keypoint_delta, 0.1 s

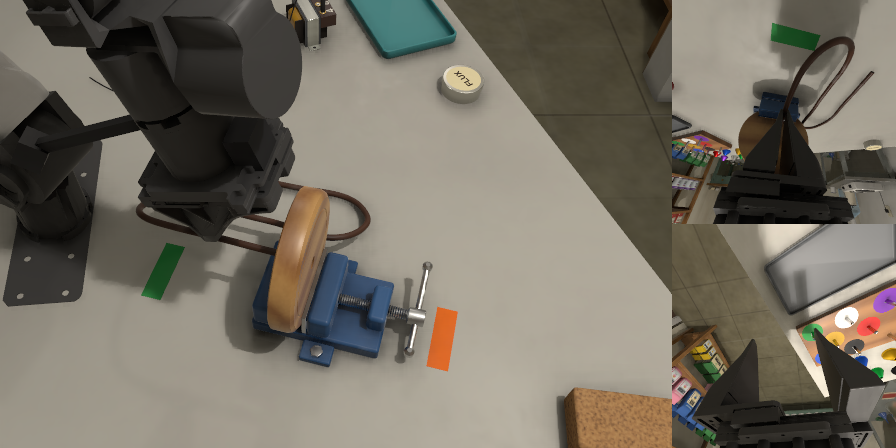R 136 417 -171, -3 100 -1, -8 1 100, 75. L -92 451 313, 32 95 -8, 25 -1 97, 5. Camera 538, 3 82 58, 100 -3 0

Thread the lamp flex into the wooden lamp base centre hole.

R500500500 L505500499498500496500500505
